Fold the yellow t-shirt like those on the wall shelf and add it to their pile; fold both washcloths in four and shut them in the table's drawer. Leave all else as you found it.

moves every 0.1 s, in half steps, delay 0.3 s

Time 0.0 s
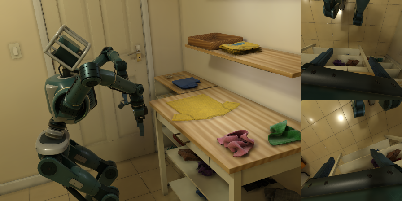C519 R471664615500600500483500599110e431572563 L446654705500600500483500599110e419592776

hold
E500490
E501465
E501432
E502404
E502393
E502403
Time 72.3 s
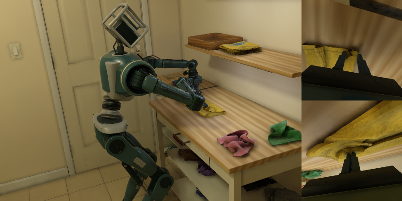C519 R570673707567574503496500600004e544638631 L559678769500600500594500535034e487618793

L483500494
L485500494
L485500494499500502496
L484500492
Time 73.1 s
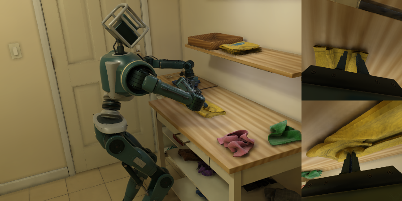C519 R570673707567574503496500600004e544638631 L552678767500600500594500535026e483619796

L485500494500500500496
L487500495
L489500496
L493496497
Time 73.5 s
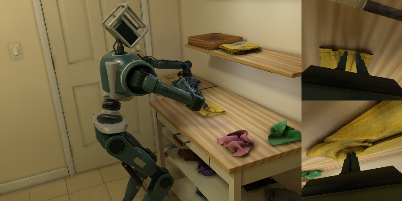C519 R570673707567574503496500600004e544638631 L548678766500600501594500535022e481619798

L494490498
L496484500
L496480500
L496476499
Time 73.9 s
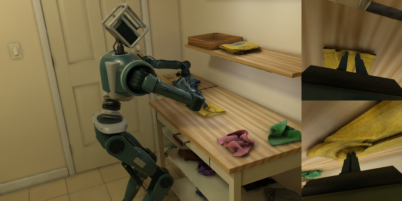C519 R570673707567574503496500600004e544638631 L546677765500600501594500535022e479620799

L496476499
L497480501
L499484502
L500488500
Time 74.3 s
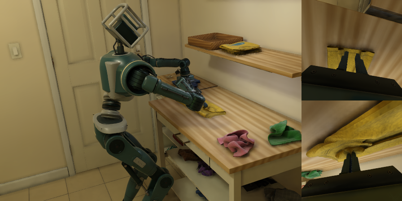C519 R570673707567574503496500600004e544638631 L545672765500600500594500535022e479618800

L500492500
hold
hold
hold
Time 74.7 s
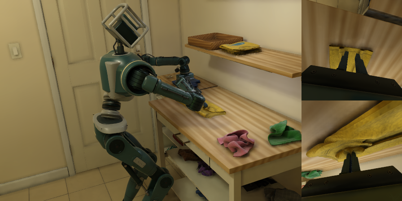C519 R570673707567574503496500600004e544638631 L545669765500600500594500535022e478617801

hold
hold
R500500500500498500510
R500500500500498500504
R497500501500500500505
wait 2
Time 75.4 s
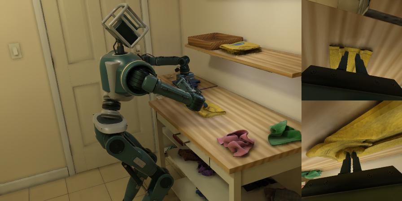C519 R570673707567574503495500600012e544637631 L545669765500600500594500535022e478616801

hold
R498500499500500500508
R498498499
R498498499500500500509
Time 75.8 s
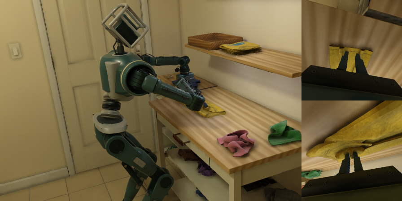C519 R570673707567574503496500600013e544638631 L545669765500600500594500535022e478616801

R498498499
R498496499499500502500
R498490499498500510500
R500484500498500516503
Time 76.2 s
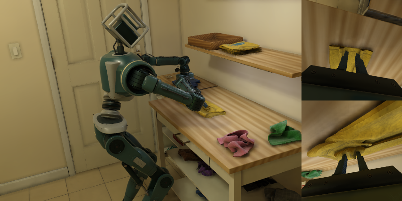C519 R570673707567574503496500600030e544638631 L545669765500600500594500535022e479616801

R500480500499500519500
R498478499500500517500
R498478499500500517500
R500484500499500519500
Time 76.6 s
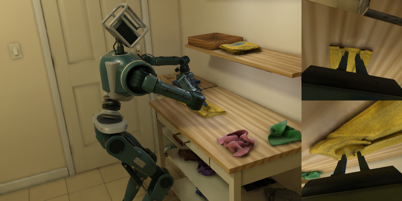C519 R569671706560580502496500600033e545637631 L545669765500600500594500535022e479616801

R504490501499502519500
R506494500498502516500e506488507
R509496499498502516500
R515496501500502517500
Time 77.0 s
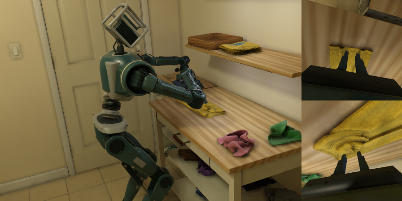C519 R569666706549587502495500600033e546634632 L545669765500600500594500535022e479616801

R516496502500502517500
R520496503500502517500
R522496504500502517500
R525498503499502515500
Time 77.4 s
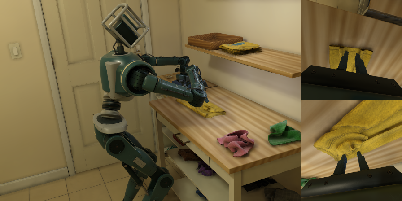C519 R572665707537593501497500600033e547632633 L545669765500600500594500535022e479616801

R527498502500502513500
R525498503500500513500
R518498503500500511500
R514500503500502506500
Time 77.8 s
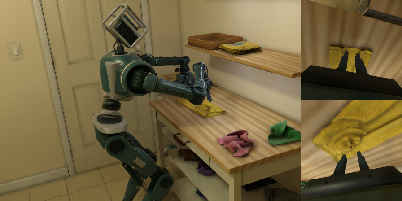C519 R577665707526597500498500600033e548630636 L545669765500600500594500535022e478616801

R510500502500502504500
R506500500
hold
hold
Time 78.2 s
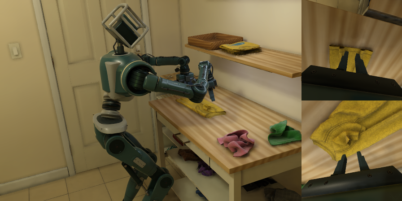C519 R581665708518598500499500600033e548629638 L545669765500600500594500535022e478616801

R500502500500498500500
R499504502499496502500
R501506503499496502500
R502506505499494502500
R502510505499492502500
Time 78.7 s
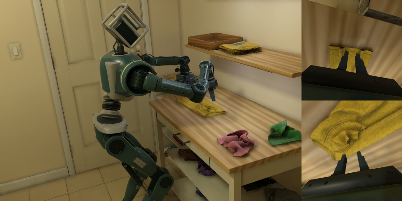C519 R581665708518598500499500600033e548628638 L545669765500600500594500535022e478616801

R500512504499490502500
R500514504501488503500
R500516504501488503497
R500520504499488504500
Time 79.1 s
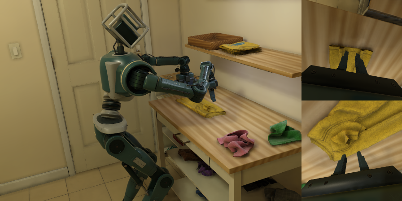C519 R582666709516599500494501600033e548628639 L545669765500600500594500535022e478616801

R499520504499488504500
R497522503
R494524498
R493520497
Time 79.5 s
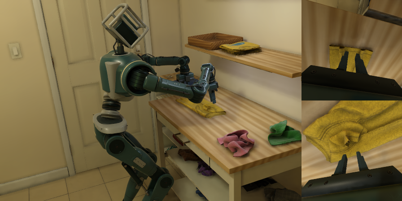C519 R582670710514599502485500599030e548629640 L545669765500600500594500535022e479616801

R490514498
R488506498
R486502497
R482500496
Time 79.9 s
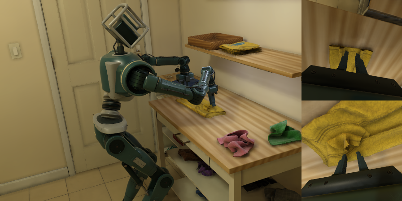C519 R581675710513599502482501598030e547632639 L545669765500600500594500535022e479616801

R479500494e501500485
R477500493
R475500493
R473500492
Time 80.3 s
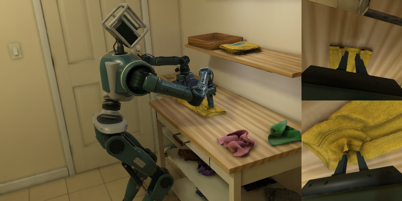C519 R577675709513599502482500598030e546633638 L545669765500600500594500535022e479616801

R473500492
R475500493
R475500493
R475500493
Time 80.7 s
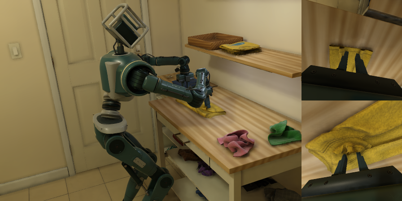C519 R572675707513599502482500598030e546634635 L545669765500600500594500535022e478616801

R475500493
R474500495
R472500494
R473500492
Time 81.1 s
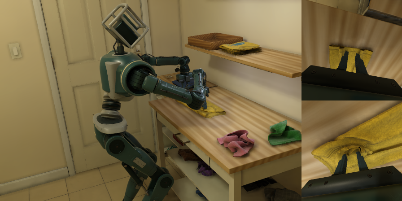C519 R566675706513599502482500598030e545636632 L545669765500600500594500535022e478616801

R473500492
R474500495
R478500496
R481502495e501496492
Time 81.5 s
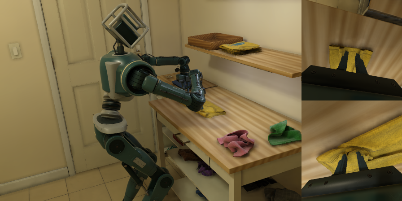C519 R560675704513599502482501598030e544637630 L545669765500600500594500535022e478616801

R485500494500498500500e504490489
R489496496499494502500e505492491
R491494495501490503503e503494491
R494486493500488504500e505488491
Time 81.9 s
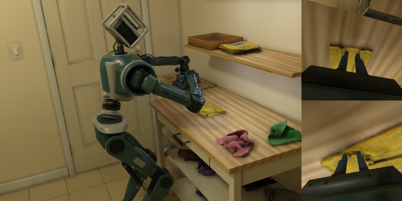C519 R555676703513599502482501598030e544638629 L545669765500600500594500535022e478616801

R496480492499488504500e509480493
R496480492499490504500e512476492
R498480493499490504500e512474492
R500480494499492502500e509478493
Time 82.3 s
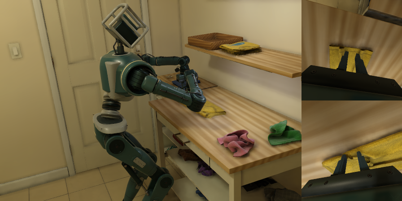C519 R553674702512599503476500597033e545636627 L545669765500600500594500535022e479616801

R500482494499494502500e509476493
R500486494499494502500e509478493
R502488494499496502500e507480492
R501492498
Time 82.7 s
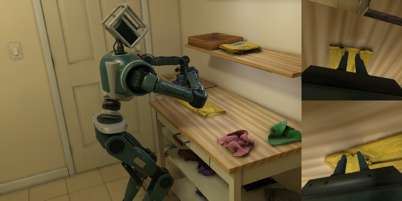C519 R553669700509600503469500595033e547631625 L545669765500600500594500535022e479616801

R501494498500498500500
hold
hold
hold
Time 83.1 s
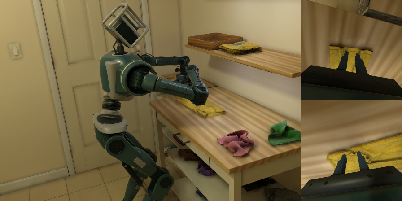C519 R553667699508600503466500594033e549627624 L545669765500600500594500535022e479616801

R499500504 L502500501500502500500
R497498507501500498500 L504500501500506500500
R495496513501500496500 L506498502503512499500
R492496521502500494500 L507496503503516497503
R490496528503500493500 L512496502504522495500
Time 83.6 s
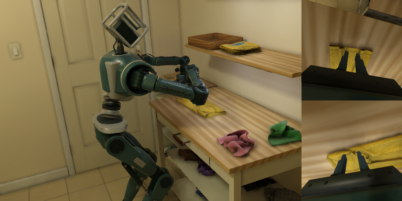C519 R553666699508600503465500594033e549627624 L545669765500600500594500534022e479616801

R489494534503500491500 L515498506505526493500
R485494539504500489500 L517498506507530492500
R484494543505500487500 L519496507507534492500
R484494543505500487500 L518498504507534494500e502490501
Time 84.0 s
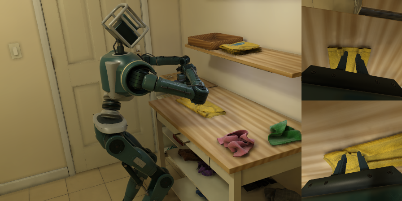C519 R551666704512599504465500594033e549627628 L547669765502600502597497523025e479616800

R486496542504500489500 L516500504507534494503e501486503
R486498544506500489500 L515498506507534492500e496490505
R484500543507500488500 L515498506507534492500e494498504
R484500543505500487500 L514500503507534492500
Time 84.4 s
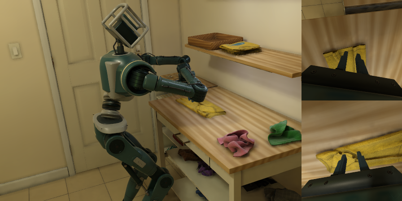C519 R548664713521597507465500594033e549627636 L551668767509599506600491498025e480614800

R486500544505500487500 L514500503505534491503
R484500543504500489500 L511500504507534494500
R484500543504500489500 L511502504510534495500
R486502544504500489500e491490541 L512502502512532496500
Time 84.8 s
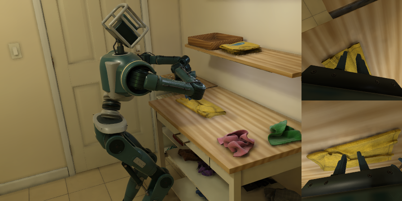C519 R545664722530595511465500594033e548627645 L554668768516598508595486472028e479613801

R486504544504500489500e489492541 L510504502513532494500
R486508544504500489500 L510506502513532494500
R486512544505500491500 L510508502512532496500
R486514544505498491500 L508510501512532496500
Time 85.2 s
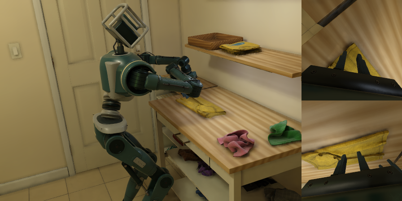C519 R541664732538592514466500594033e545626654 L557668768523597510584486448031e479613801

R486516544503498491500 L509512499515532495503
R486518544504500489500 L508514501514532497500
R488518544504500489500 L509514499512532496500
R488518543503500491500 L506514500512530496500
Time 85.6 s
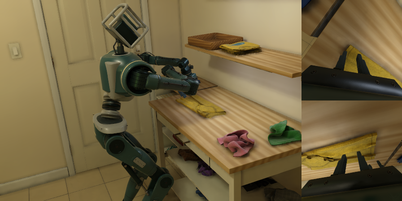C519 R538667741545588517465500594033e542627663 L559670769529595513568489427031e478613801

R489518536503500493500 L504514500510528495500
R491516529503500493500 L504512500508522496500
R493512525504500495500 L503510499507516498500
R496508516503500497500e491498514 L503506499505512498500
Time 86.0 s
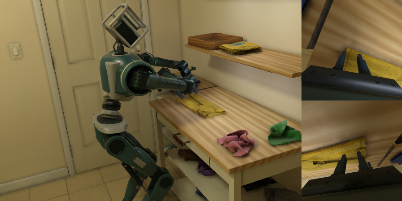C519 R536671751551584519466500594033e536628671 L561673769535592515548496413034e478614802

R497504509e497492507 L501504498503508499500
R499502504e499496504
hold
hold
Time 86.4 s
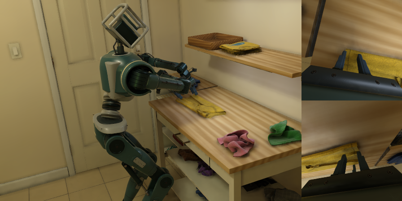C519 R534674756555581520466500594033e532629676 L561675768539591514536499407034e477614802

hold
R499506497 L501506503
R499512497498498499500 L501512503
R497514497 L501514503
R497512497 L499512502
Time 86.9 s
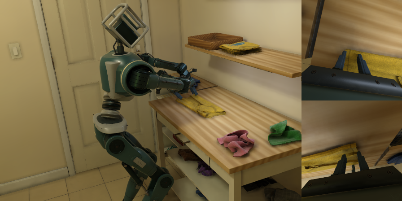C519 R534674757555581520466500594033e532628676 L561675768539591514534500406034e477614802

L500508500
hold
L500500500
hold
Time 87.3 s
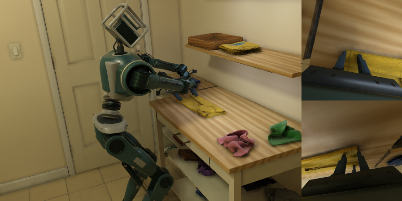C519 R533677756555581520465500594033e532629676 L561678769539591514534500406034e477615802

hold
R502502501 L500502500
R502504501 L502504501
R502506501 L504506501502498501500
R504506501 L504506501
